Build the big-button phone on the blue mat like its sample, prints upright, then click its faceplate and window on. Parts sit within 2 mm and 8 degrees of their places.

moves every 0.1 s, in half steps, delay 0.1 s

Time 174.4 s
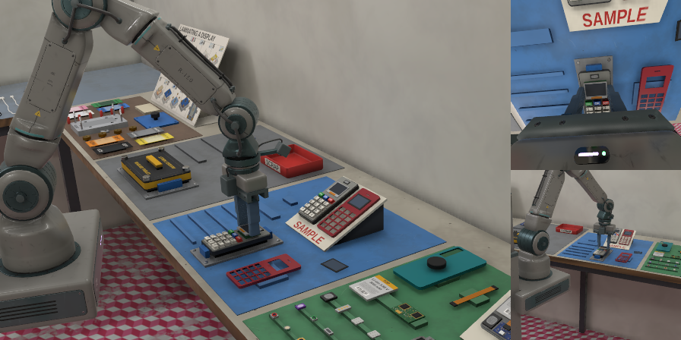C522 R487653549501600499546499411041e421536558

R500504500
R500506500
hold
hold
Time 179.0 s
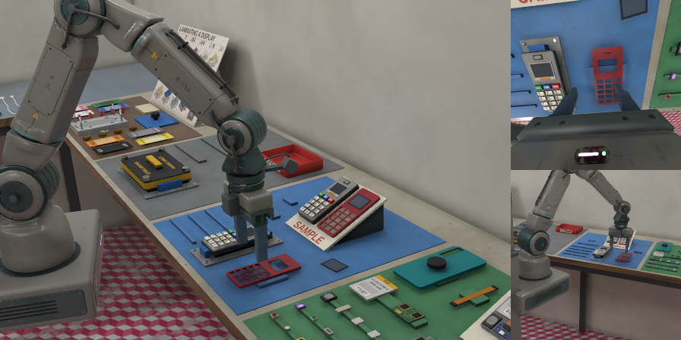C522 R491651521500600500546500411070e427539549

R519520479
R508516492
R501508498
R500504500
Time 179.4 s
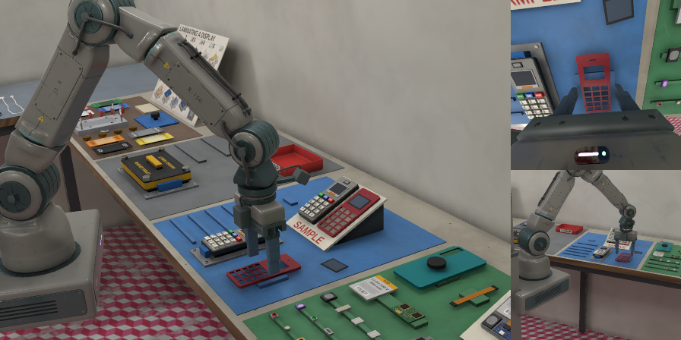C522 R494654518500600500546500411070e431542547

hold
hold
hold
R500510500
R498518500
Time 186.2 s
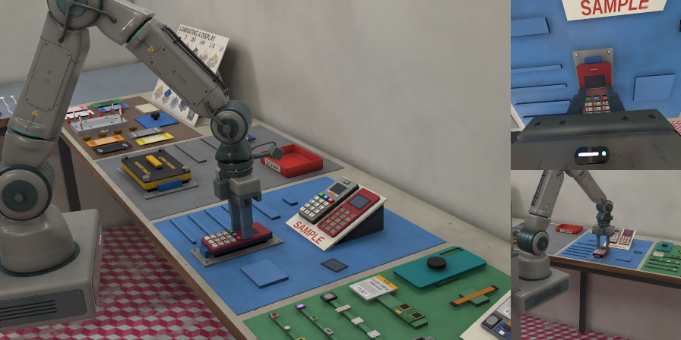C522 R484653548500600500546500411037e420535558

R500494500
R500492500500500500529
hold
hold
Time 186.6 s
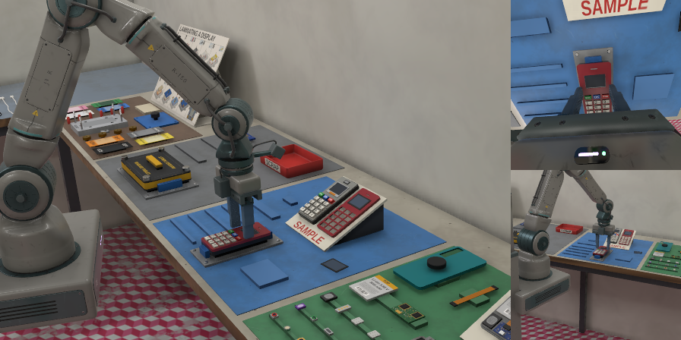C522 R484652548500600500546500411064e419535558

hold
R500502500
R500506498
R500510498
R500510500
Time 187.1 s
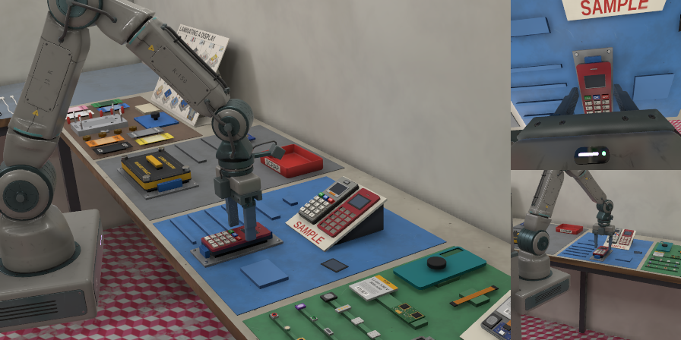C522 R484653548500600500546500411066e420535558

R500508500
R500504500
hold
R500500500500500500490
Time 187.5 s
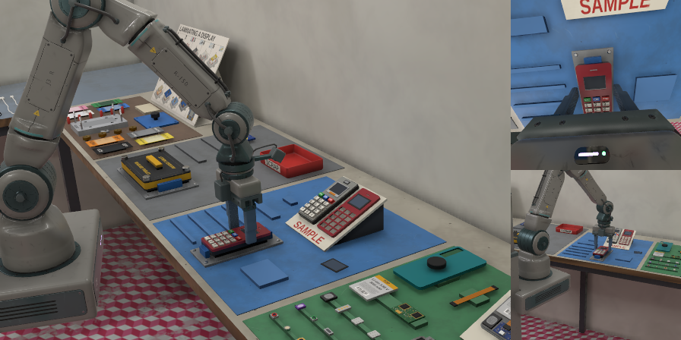C522 R484654548500600500546500411066e420536558

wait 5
R500498500
hold
hold
R500498500500500500505
hold
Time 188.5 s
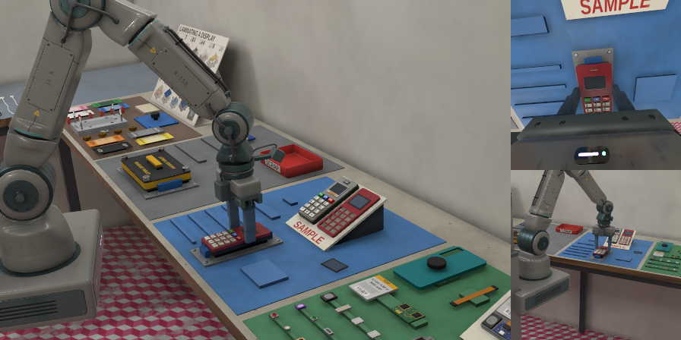C522 R484654548500600500546500411059e420535558

hold
hold
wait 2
R501486498
R509470494500498500500
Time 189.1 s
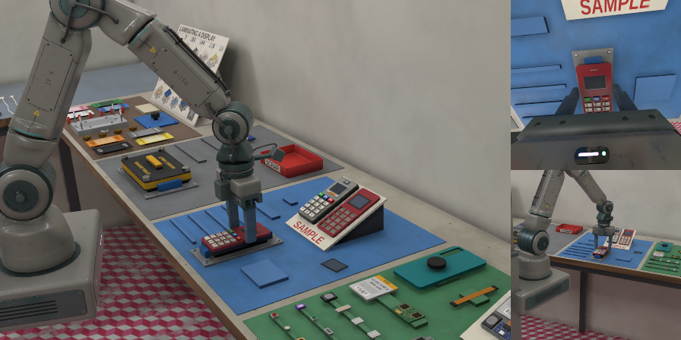C522 R484653548500600500546500411064e420535558

R530460482500496500500
R556460467500496500497
R573474456500494500500
R580488450500494500500
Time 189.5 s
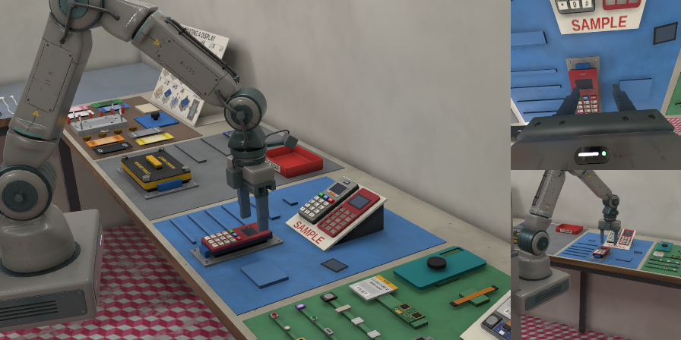C522 R494644541500600500549500413061e423537556

R584498449500494500500e563540490
R586502447500492498495
R584504449500492498500
R580508450500494500497
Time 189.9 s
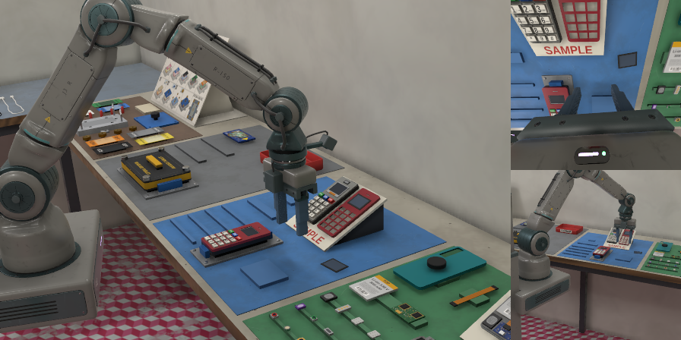C522 R513644530500600500553500415056e438546552

R570520457500494500500
R557532465500492498500
R537538476500494498500
R521538486500494498500
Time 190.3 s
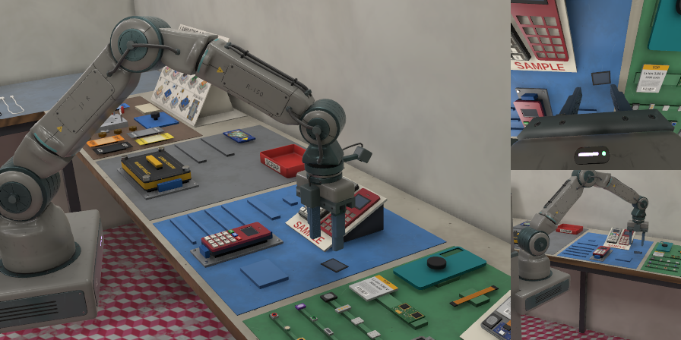C522 R525649522500600500557500418053e447555548

R509530496
R504520499
hold
R500502500
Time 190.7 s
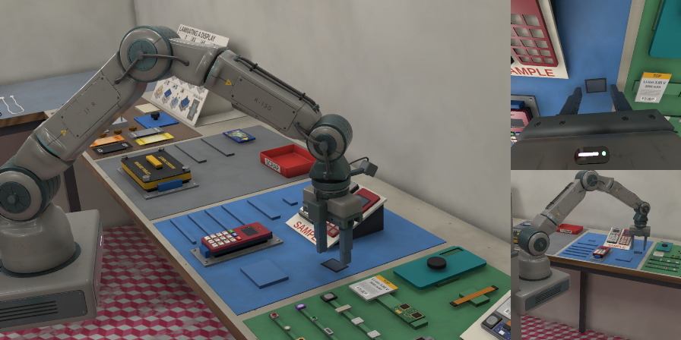C522 R527655521500600499559499419053e451559546

hold
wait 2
R502512500
R502524500
R502524500
